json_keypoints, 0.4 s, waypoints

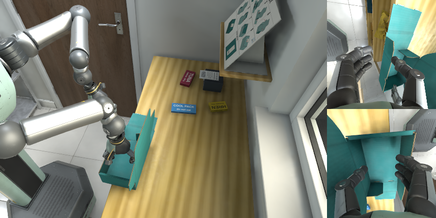R 596 69 921, 0 -1 -100, -100 -5 0, 66, tips 0 -43 145, 23 41 147, 0 41 147, -23 41 147. L 443 276 920, 38 -5 -92, 92 9 38, 46, tips 0 32 145, 23 -30 146, 0 -31 146, -23 -31 147. Base. Camera 888 -352 1810, -17 63 -76, 96 27 1
{"right": {"points": [595.9, 69.8, 1040.7, 638.6, 71.2, 920.6, 552.7, 67.1, 920.8], "thumb": [0.0, -42.6, 145.0], "index": [23.0, 41.1, 146.5], "middle": [0.0, 41.0, 146.9], "ring": [-23.0, 41.0, 146.5]}, "left": {"points": [396.9, 281.3, 1030.8, 473.0, 278.5, 932.4, 412.3, 272.7, 907.7], "thumb": [0.0, 32.4, 145.0], "index": [23.0, -30.4, 146.4], "middle": [0.0, -31.1, 146.4], "ring": [-23.0, -30.6, 146.9]}, "base": [0.0, 0.0, 0.000]}

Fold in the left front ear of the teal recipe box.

{"right": {"points": [593.3, 79.9, 1005.7, 646.9, 81.8, 885.5, 538.9, 75.7, 885.9], "thumb": [0.0, -52.6, 145.0], "index": [23.0, 51.1, 146.5], "middle": [0.0, 52.4, 146.9], "ring": [-23.0, 52.3, 146.6]}, "left": {"points": [377.0, 261.6, 1030.8, 453.5, 261.6, 932.6, 392.3, 253.3, 907.5], "thumb": [0.0, 32.8, 144.6], "index": [23.0, -31.8, 146.2], "middle": [0.0, -30.8, 146.3], "ring": [-23.0, -30.3, 146.9]}, "base": [0.1, 0.8, -0.001]}
